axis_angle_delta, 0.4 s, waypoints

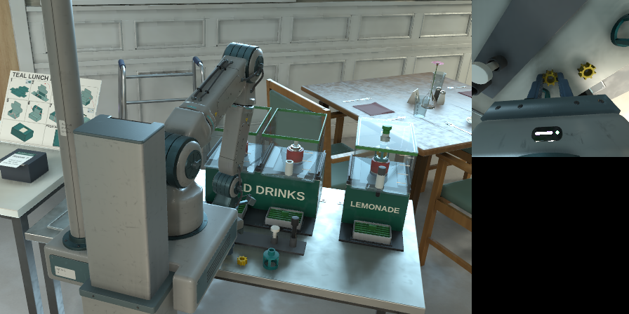R 363 -36 718, 0 0 -100, -57 -82 0, 29. Base. Camera -857 -427 1620, 87 26 -42, 30 -95 3

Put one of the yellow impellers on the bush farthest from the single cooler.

position: 2.2 -0.3 8.0; gripper: 0.0
base: 0.0 0.0 0.0
